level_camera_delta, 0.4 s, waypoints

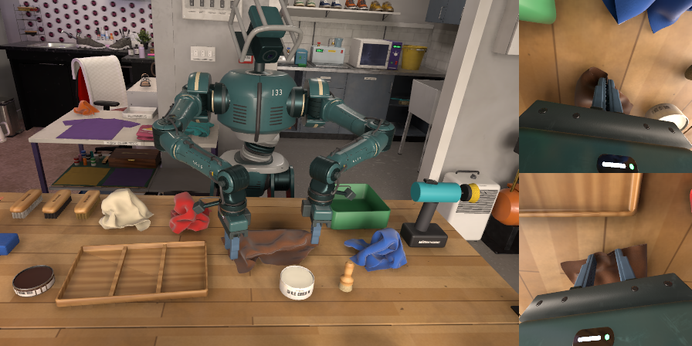R -42 590 769, 0 100 0, -37 0 93, 35. L 184 573 814, 0 100 1, 2 1 -100, 3. Base. Camera 604, 2 43 90, 100 -6 0

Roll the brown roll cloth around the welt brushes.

R497505504500500500494 L501500499499500500497 B500500500
